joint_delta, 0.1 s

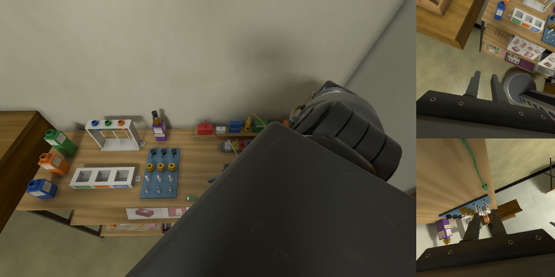R joints 14 68 -97 113 34 -2 -133, 292 -283 107, 59 60 -54, -62 77 17, 25. L joints 76 89 -77 105 -61 11 71, 454 534 357, 40 -30 -87, -60 -80 0, 25. Torso joints 905. Base. Head -48 53. Camera 100 -55 813, 40 -45 -80, -74 -67 0

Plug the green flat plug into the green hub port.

R485435498440529515386500 L500500500499500500500500 B500500500 E500500
